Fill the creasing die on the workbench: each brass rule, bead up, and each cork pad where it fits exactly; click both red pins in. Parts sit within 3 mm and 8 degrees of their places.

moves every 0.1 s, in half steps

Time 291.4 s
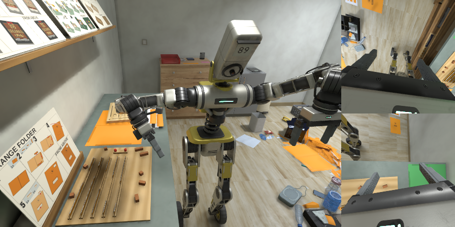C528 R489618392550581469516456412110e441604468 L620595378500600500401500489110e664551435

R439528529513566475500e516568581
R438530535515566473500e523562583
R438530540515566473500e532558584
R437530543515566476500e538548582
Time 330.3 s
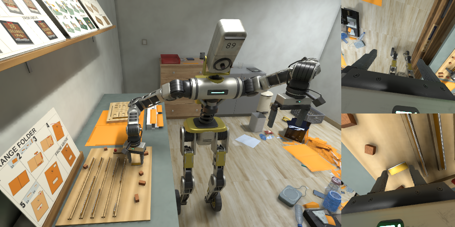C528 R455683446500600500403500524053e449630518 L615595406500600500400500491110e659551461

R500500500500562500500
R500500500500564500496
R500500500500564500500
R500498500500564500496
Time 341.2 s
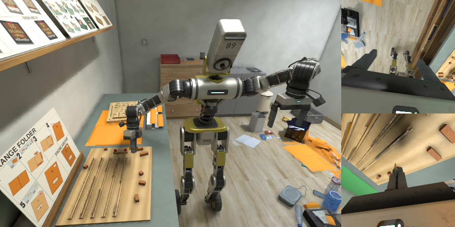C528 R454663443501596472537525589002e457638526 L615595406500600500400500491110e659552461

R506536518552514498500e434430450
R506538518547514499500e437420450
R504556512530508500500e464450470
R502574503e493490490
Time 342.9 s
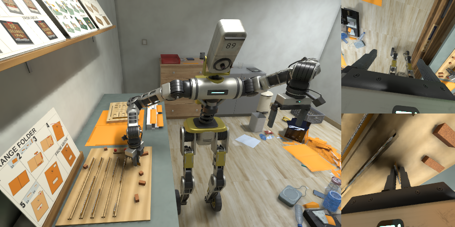C528 R455686446500600500544500590012e447627517 L615595406500600500400500491110e659552461

hold
R498496501504500509500
R498492501512500526500
R497488500519500538500
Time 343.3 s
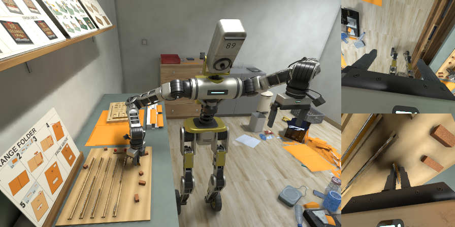C528 R455685446488599506544500590012e445625514 L615595406500600500400500491110e659552461

R497486500520500543500
R498486501520500543500
R495486504520500543500e500498427
R496486501516500533500e511524451
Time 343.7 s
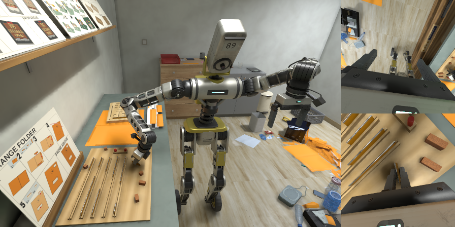C528 R454682446458589520544500590012e441619498 L615595406500600500400500491110e659552461

R500494500509500516500e509520478
R500500500502500503487
hold
R501500502
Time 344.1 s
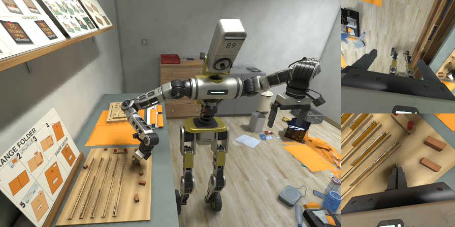C528 R454681446455586522544500590002e443621495 L615595406500600500400500491110e659551461

hold
hold
hold
R500474500e490468490
R500446500e482440483
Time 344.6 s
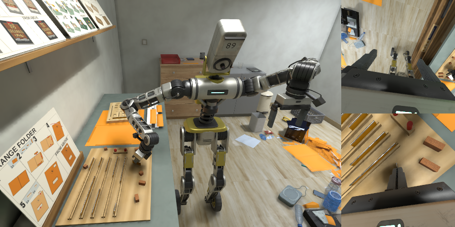C528 R454679446455587522544500590002e442619495 L615595406500600500400500491110e659552461

R500428497e478416481
R500430500e483400478
R500454500e489422486
Re498468491
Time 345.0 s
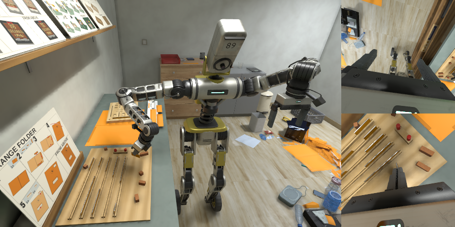C528 R454666446455587522544500590002e438601491 L615595406500600500400500491110e659551461

hold
hold
B499500500
R500498500 B492500499
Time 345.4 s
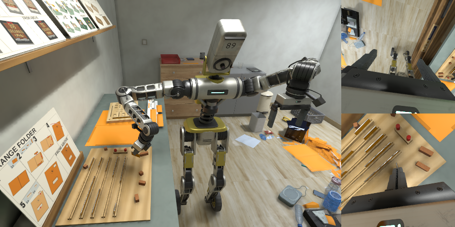C528 R454666446455587522544500590002e438600491 L615595406500600500400500491110e659551462

B478500498
B462500497
B450500496
B444500496
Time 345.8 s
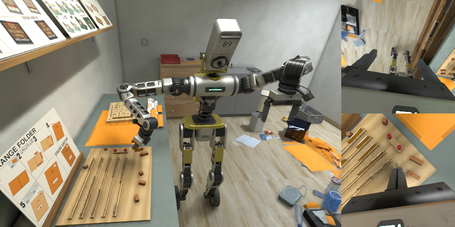C528 R453666461455587523545500589002e437600506 L613595420500600500400500492110e658552475

B443500496
B447500496
B456501496
B469501497
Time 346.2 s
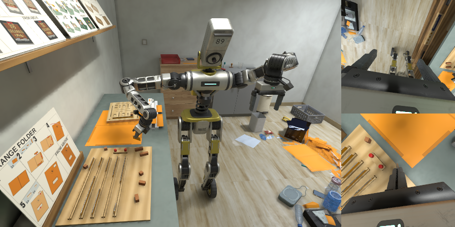C528 R450666486456587523546500589002e435599530 L609595442500600500400500493110e655551496

B485500498
hold
hold
hold
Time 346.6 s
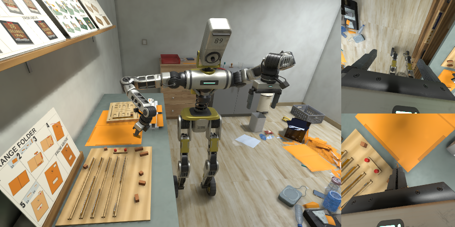C528 R449666489456587523546500589002e434599534 L609595445500600500400500493110e655551500

hold
hold
hold
hold
hold
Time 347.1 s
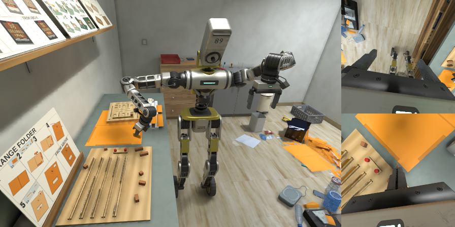C528 R450666489456587523546500589002e434600534 L609595445500600500400500493110e655551500

R501500517e502428483
R501500534e506376478
R501498550500502500500
R498500580499504498500
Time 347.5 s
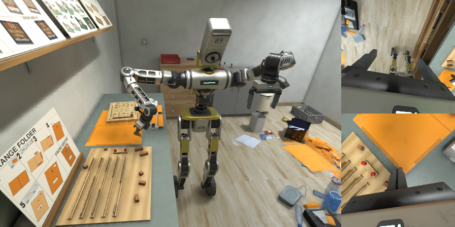C528 R450666496455586523546500589002e436581531 L609595445500600500400500493110e655551500

R490500606500508500500
R480498616502510499500
R472498615502512499500e526430551
R456498614500514500500e526442561
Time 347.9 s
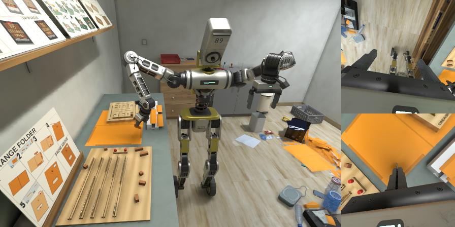C528 R446666519457587526552500585002e442559537 L609595445500600500400500493110e655551500

R442500615500516500500e530446555
R429500615503516500500e525460566
R420500609503518500500e521478577
R415500606502518499500e520482555
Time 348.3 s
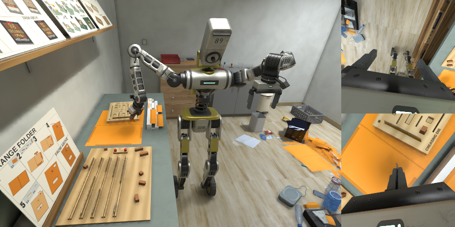C528 R431666543461587531562501578002e448551551 L609595445500600500400500493110e655552500

R412500603502520499500e515482523
R413498600501520502500e508490501
R411498598501520502500e498502491
R414498601500522500500
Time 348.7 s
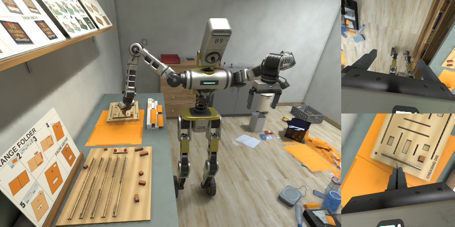C528 R413666564466587536573500568002e449549553 L609595445500600500400500493110e655552500

R419500605500524500500
R426498610501528502500e479532506
R434498614501530502500e484540548
R448498620500532500500e492542579
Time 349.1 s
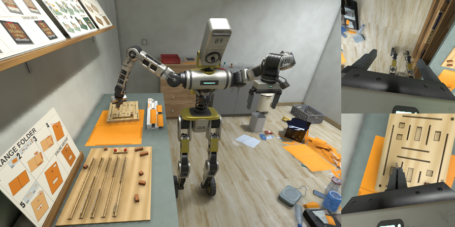C528 R396666588474587543585500552002e446555556 L609595445500600500400500493110e655551500

R466500627500534500500e501546587
R483506626500536500500e506550584
R497514621502538499500
R505524595502532499500
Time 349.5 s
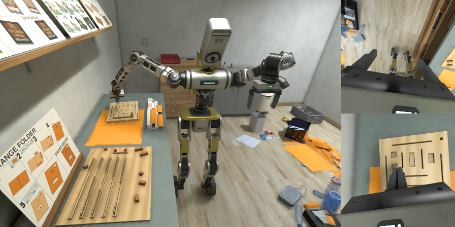C528 R391667615485587548596501528002e446566574 L609595445500600500400500493110e655551500

R505534559502522499500
R505528526500512500500
R502518506
R503508500
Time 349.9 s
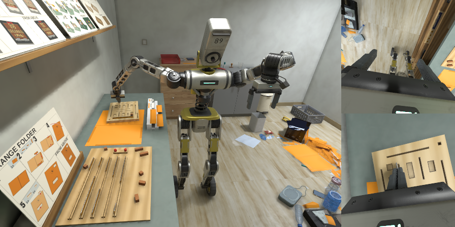C528 R392672623490587549598501518002e445574578 L609595445500600500400500493110e655551500

R502504499
hold
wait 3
R500500497
hold
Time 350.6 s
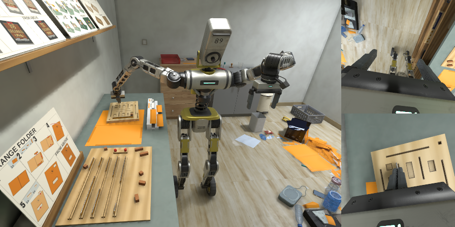C528 R392673623490587549598501518002e445574578 L609595445500600500400500493110e655551500

hold
hold
R496508498489502496500
R495518496480502493500
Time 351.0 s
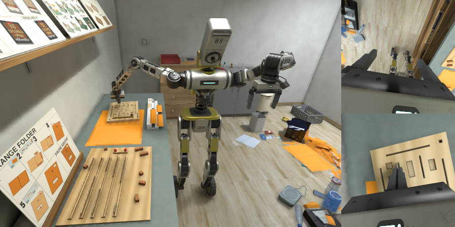C528 R392674622493589544598500517002e446575579 L609595445500600500400500493110e655551500

R499520498481502495500
R500516500489500499500
R500512500
R501508502
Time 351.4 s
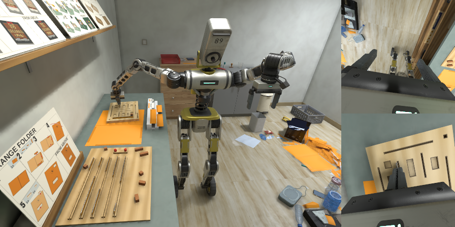C528 R392677622494592538599500517002e448580584 L609595445500600500400500493110e655551500

R503504500
R506504501
R508504501
R507506502
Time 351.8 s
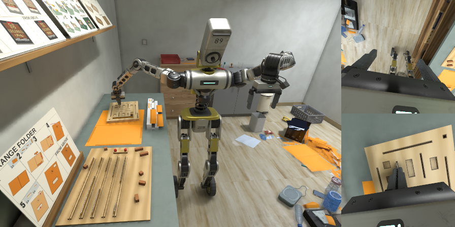C528 R392678622493592538598500518002e448580584 L609595445500600500400500493110e655552500

R504504505
R500502507e506510511
R498502507504502499500e504512509
R495502506507502500500
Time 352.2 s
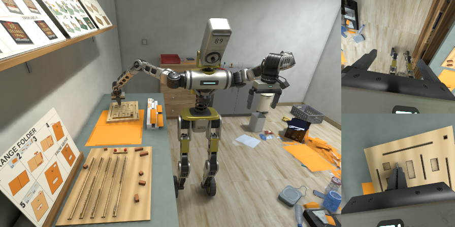C528 R392678623494592539599499517002e449581586 L609595445500600500400500493110e655552500

R497506502511500501500e495504494
R499510498515498503500e496500491
R500512497515500503500e496506495
R500512497511500501500e498512501
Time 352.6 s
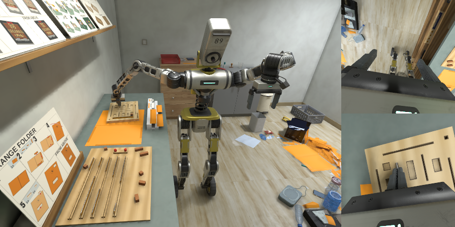C528 R392680623492587549599499517002e447583585 L609595445500600500400500493110e655552500

R500508497e501506502
Re497504500
hold
hold
R502502499500500500512
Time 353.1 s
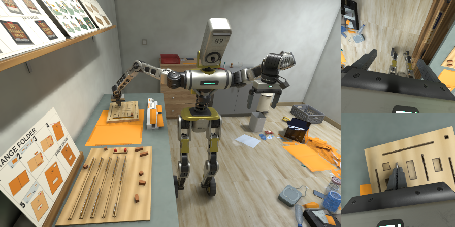C528 R392681623492587549599499517002e447583585 L609595445500600500400500493110e655552500

hold
R499502498
hold
R500498500
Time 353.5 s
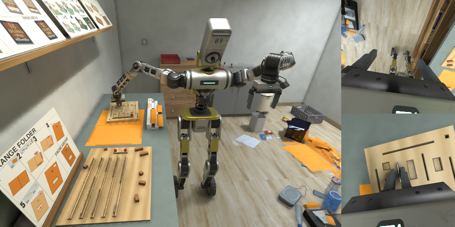C528 R392681623492587549599499517014e447584585 L609595445500600500400500493110e655552500

R500480500
R500460500
R500448500
R500448500
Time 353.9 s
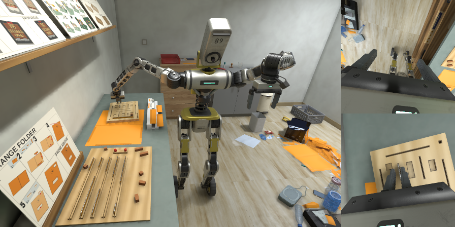C528 R392672623492586550599500517014e449578585 L609595445500600500400500493110e655551500

R500466500
hold
hold
hold
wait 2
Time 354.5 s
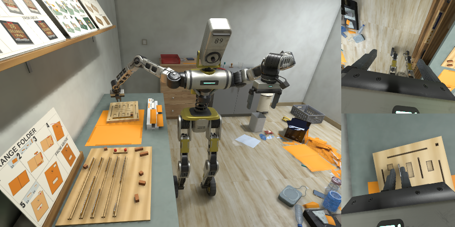C528 R392670623492587549599499517014e450575585 L609595445500600500400500493110e655551500

R501500502
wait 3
R507498477500492500500
R515496448500484500500
R522494417500476500500e499446466
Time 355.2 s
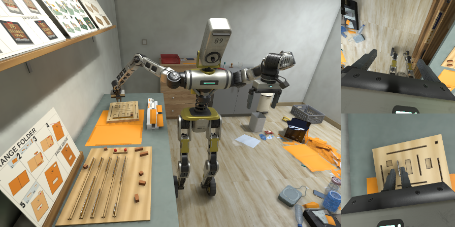C528 R394669618489587549597499523014e450570582 L609595445500600500400500493110e655551500

R528492398500470500500e498442454
R532492387501466502500e499442446
R534492386503464500500e500450447
R534494386502464499500e503462458
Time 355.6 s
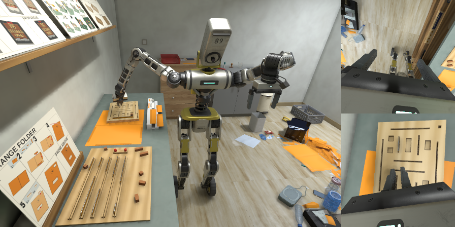C528 R400667595477586546589500546014e449558572 L609595445500600500400500493110e655552500

R534494386500466500500e505470471
R532492384500466500500e505478481
R532490384500466500500
R532492384501466502500
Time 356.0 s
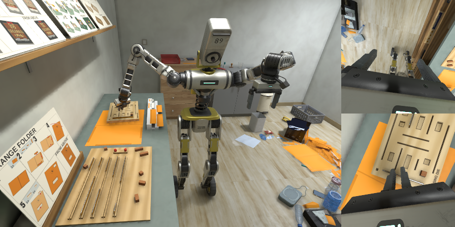C528 R407665570466586539574499567014e450553567 L609595445500600500400500493110e655551500

R532494384501466502500
R532494384500464500500
R534492386500464500500
R535492385501466502500
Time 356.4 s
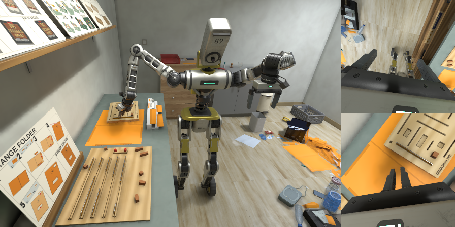C528 R414664545456585529555499584014e448554563 L609595445500600500400500493110e655551500

R534492383500466503500
R534494383498466501500
R534494383500466500500
R536492382500464500500
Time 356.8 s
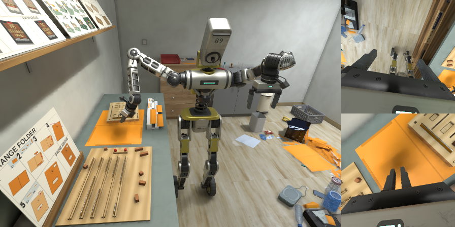C528 R422662520449584518532499595014e443560556 L609595445500600500400500493110e655551500

R536492382498464501500
R534492383500466503500
R534492383500466503500
R536492382498464501500
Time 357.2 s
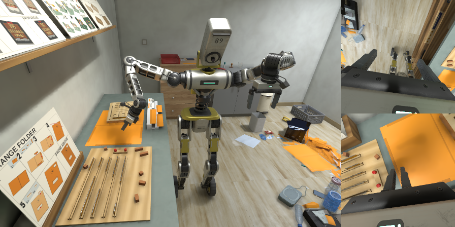C528 R429660495445584504506500600014e437572547 L609595445500600500400500493110e655551500

R537492384498464501500
R537492384500466503500
R538492382500466503500
R537492381498466501500
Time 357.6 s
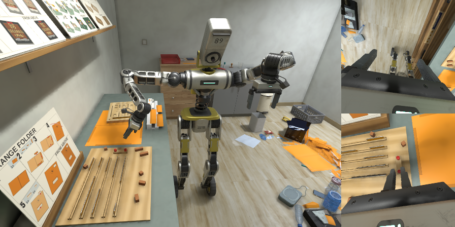C528 R437658470445583490481499598014e434591535 L609595445500600500400500493110e655551500

R536492386498466501500
R529494407498472501500
R522494430498478501500
R514496459498486501500
